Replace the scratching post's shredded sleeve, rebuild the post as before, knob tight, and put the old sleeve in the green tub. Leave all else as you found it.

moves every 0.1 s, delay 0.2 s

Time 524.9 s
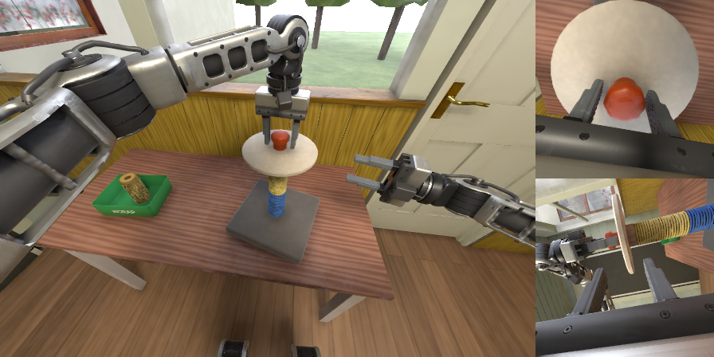C544 R549569331409500541500600500050e626552244 L508565350500600500401500517056e449522311 E503544

L500500500500445500500
L500500500500446500500
L500500501500446500500
L500500500500445500500
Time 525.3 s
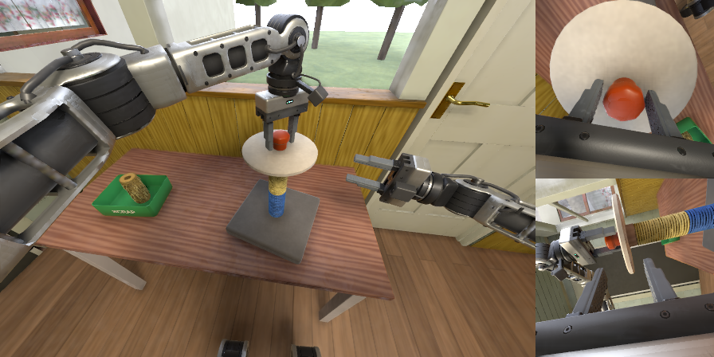C544 R549569331409500541500600500050e626552244 L508565350500600500421500439056e449521311 E503544

L500500500500445500500
L500500500500445500500
L500500500500445500500
L500500500500446500500
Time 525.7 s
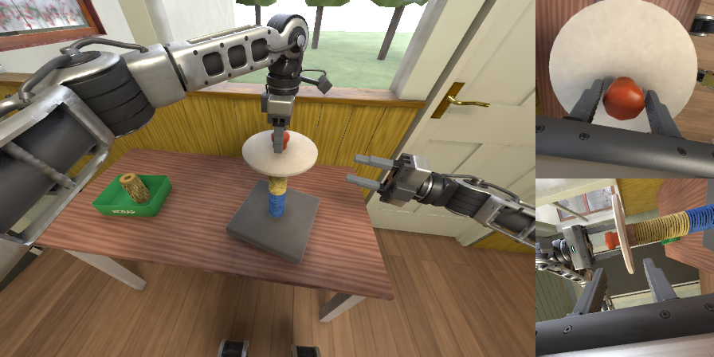C544 R549569331409500541500600500050e626552244 L508565350500600500482500402056e449521311 E503544

L500500500500446500500
L500500500500445500500
L500500500500445500500
L500500500500446501500
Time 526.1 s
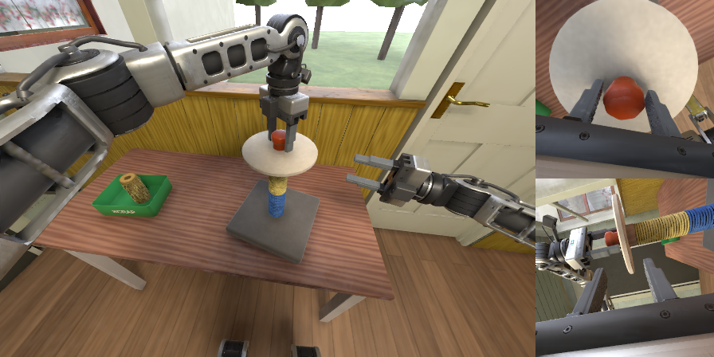C544 R549569331409500541500600500050e626552244 L508565350500600500568500427056e449520310 E503544

L500500500500446501500
L500500500500445500500
L500500500500445500500
L500500500500446500500
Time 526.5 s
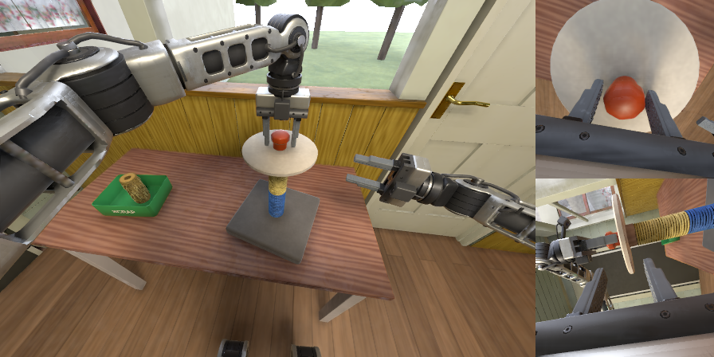C544 R549569331409500541500600500050e626552244 L508565350500600500600500501056e449520310 E503544

L500500500500446500500
L500500500500445500500
L500500500500445500500
L500500500500446501500
